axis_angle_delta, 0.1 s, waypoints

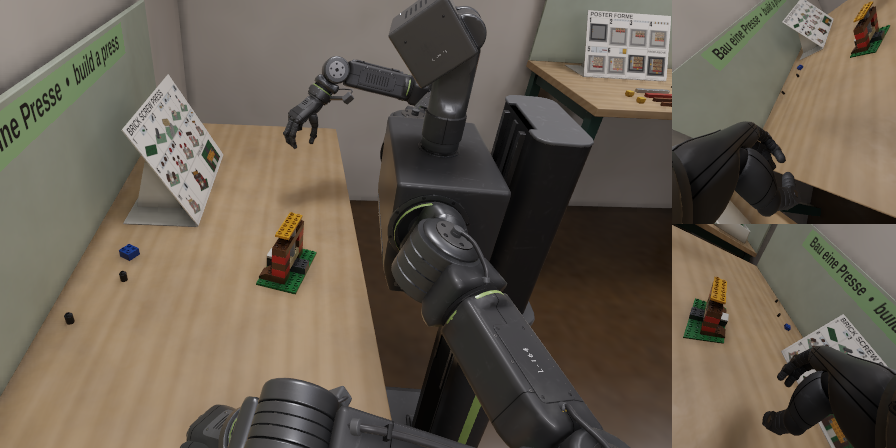R 311 -439 201, 0 0 -100, 82 57 0, 40, tips 13 13 105, 20 65 105, 5 65 105, -9 34 55, -18 33 50. L 309 439 203, 0 0 -100, -82 57 0, 7, tips 14 -26 91, 15 -53 92, 5 -36 62, -8 -34 56, -18 -33 50. Base. Camera 220 729 737, -1 -83 -56, -100 -4 8

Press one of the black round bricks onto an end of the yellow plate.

right position: 0.0 0.0 0.0; rotation: 0.01 -0.38 0.93 0.6; gripper: 4.0; thumb: 0.0 0.0 0.0; index: 0.1 0.0 0.0; middle: 0.0 0.1 0.1; ring: 0.0 0.0 -0.1; little: 0.1 0.0 -0.1
left position: 0.1 0.0 0.0; rotation: -0.46 0.04 0.88 0.7; thumb: 0.0 0.0 0.0; index: 0.0 0.0 0.0; middle: 0.0 0.0 -0.1; ring: 0.0 0.0 -0.1; little: 0.0 0.0 0.0
base: 1.6 -1.1 5.4
